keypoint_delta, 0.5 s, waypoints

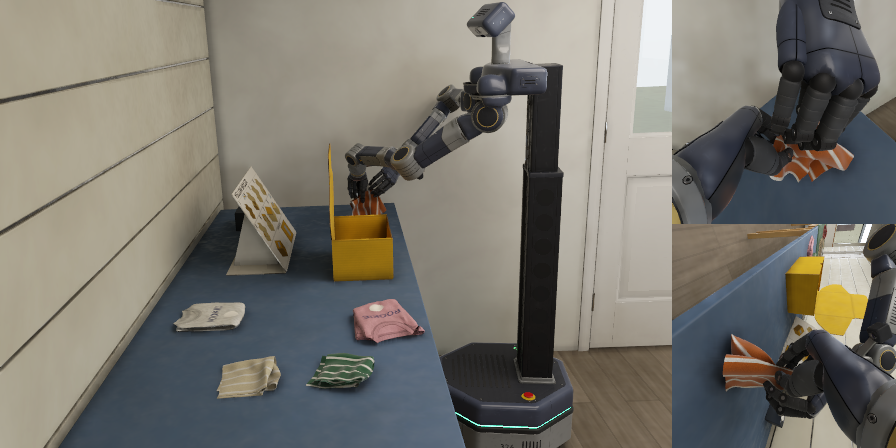R 126 618 2474, -77 64 2, -2 0 -100, 2, tips 16 42 123, 21 58 125, 4 60 124, -13 55 121, -27 57 109. L 76 643 2477, 1 100 5, -3 5 -100, 1, tips 16 -41 122, 21 -57 124, 4 -57 124, -13 -54 122, -28 -55 109. Base. Camera 728, -1 29 96, 100 4 0

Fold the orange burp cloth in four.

R500491500500500495500500504t500506498i500494498m500498499r500500500l500500500 L499485497500499510500499501t500494498i499506499m500502499r500501500l500500500
